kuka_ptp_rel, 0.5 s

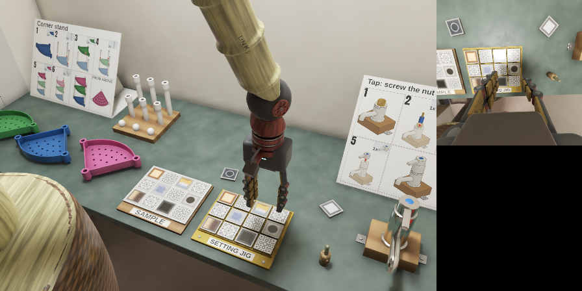R joints 60 31 34 92 0 23 -38, 300 -473 118, 0 -1 -100, -39 -92 0, 56. Torso joints 429. Camera -285 -439 773, 76 9 -64, 7 -100 -6

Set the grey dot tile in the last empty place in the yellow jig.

PTP_REL {A1 -1.29, A2 -4.08, A3 -0.54, A4 2.90, A5 0.06, A6 1.79, A7 1.24}
